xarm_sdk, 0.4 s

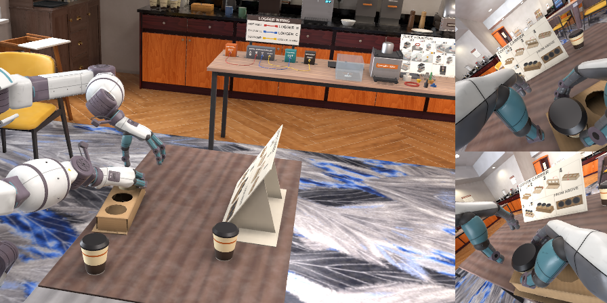R 662 166 80, -17 80 -57, 98 21 1, 68, tips 21 12 153, 29 104 155, 7 97 154. L 684 252 125, 19 4 -98, -97 -18 -19, 100, tips 22 2 153, 30 -118 154, 5 -119 155. Base. Camera 1419 -1410 921, -23 90 -38, 96 27 6
right.set_servo_cartesian([662.2, 165.8, 80.4, 179.1, -54.9, 102.9])
right.set_gripper_position(485)
right.move_thumb(21.5, 12.2, 153.3)
right.move_index(29.5, 103.7, 154.5)
right.move_middle(6.5, 97.2, 153.7)
left.set_servo_cartesian([684.0, 252.3, 124.6, -169.1, 0.1, -79.4])
left.set_gripper_position(715)
left.move_thumb(21.5, 2.0, 153.1)
left.move_index(29.7, -118.3, 154.4)
left.move_middle(5.5, -118.6, 154.7)
base.move(0.0, 0.0, 0.0)

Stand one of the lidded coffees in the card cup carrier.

right.set_servo_cartesian([662.4, 165.8, 77.8, 179.9, -54.8, 102.2])
right.set_gripper_position(633)
right.move_thumb(21.5, 5.5, 153.3)
right.move_index(29.5, 111.7, 154.5)
right.move_middle(4.6, 118.8, 154.1)
left.set_servo_cartesian([684.6, 252.4, 124.2, -169.2, 0.1, -79.4])
left.move_thumb(21.7, 2.5, 153.2)
left.move_middle(5.5, -118.0, 154.7)
